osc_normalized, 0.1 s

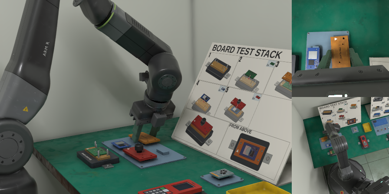R 460 -125 23, 25 47 -85, 88 -47 0, 47. Camera -600 -779 392, 84 51 -20, 51 -86 -4

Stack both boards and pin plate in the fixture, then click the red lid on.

[0.001, 0.000, 0.033, 0.000, 0.000, 0.000, 0.31]
